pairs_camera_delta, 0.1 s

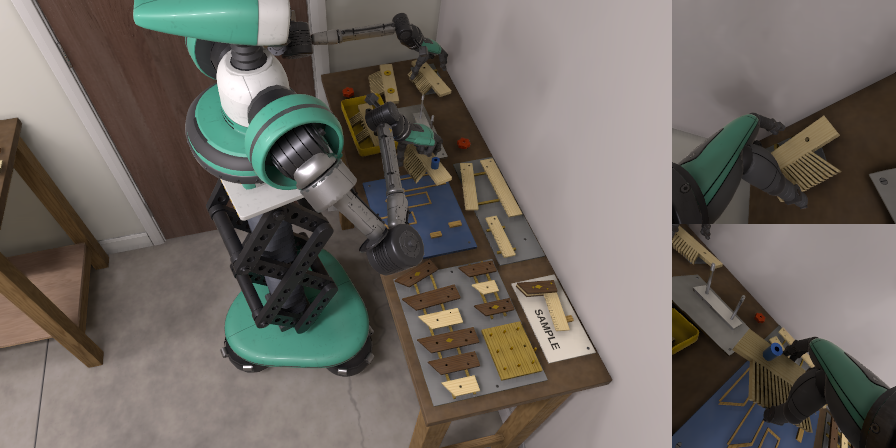R 218 -184 1405, 10 61 79, 91 -37 17, 83, tips 15 -2 124, 24 96 125, 6 96 125, -10 43 56, -22 42 51. L 309 -511 1742, 4 56 83, -91 36 -20, 96, tips 15 12 123, 24 -104 125, 7 -106 126, -10 -40 66, -21 -39 59. Base. Camera 2033, -4 -59 -81

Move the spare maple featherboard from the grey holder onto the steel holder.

R: position x=+0 y=+0 z=+0 rotation rx=+0.1 ry=+0.1 rz=+0.1 grip=-15 thumb thumb_x=+1 thumb_y=+31 thumb_z=-1 index index_x=-1 index_y=-17 index_z=+1 middle middle_x=+0 middle_y=-16 middle_z=-1 ring ring_x=+0 ring_y=+0 ring_z=+0 little little_x=+1 little_y=+0 little_z=+0 | L: position x=-1 y=+4 z=+8 thumb thumb_x=+0 thumb_y=+0 thumb_z=+1 index index_x=+0 index_y=-2 index_z=+0 middle middle_x=+0 middle_y=+0 middle_z=+0 ring ring_x=+0 ring_y=+0 ring_z=-1 little little_x=+0 little_y=+0 little_z=+0 | base forward=+0 left=+0 turn_left=+0.0
